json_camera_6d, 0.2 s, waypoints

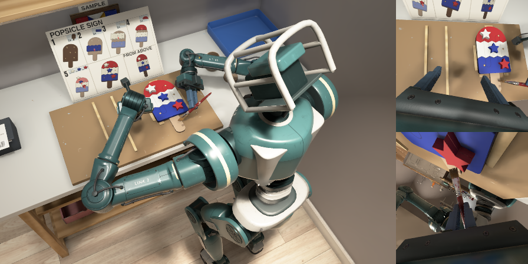R -18 -103 1357, 13 95 -27, 66 12 74, 11. L -228 -75 1270, -15 9 99, 98 -15 16, 93. Base. Camera 1158, 4 -57 -82
{"right": {"position": [-0.018, -0.103, 1.357], "rotation": [-0.740, 0.274, 0.615, 0.660, 0.120, 0.741], "gripper": 0.011}, "left": {"position": [-0.228, -0.075, 1.270], "rotation": [-0.157, -0.985, 0.066, 0.977, -0.146, 0.157], "gripper": 0.093}, "base": [0.000, 0.000, 0.000]}

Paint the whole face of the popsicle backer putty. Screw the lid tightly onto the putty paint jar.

{"right": {"position": [-0.026, -0.100, 1.356], "rotation": [-0.737, 0.271, 0.619, 0.663, 0.116, 0.740], "gripper": 0.000}, "left": {"position": [-0.229, -0.075, 1.270], "rotation": [-0.158, -0.985, 0.066, 0.977, -0.146, 0.157], "gripper": 0.093}, "base": [0.000, 0.000, 0.000]}
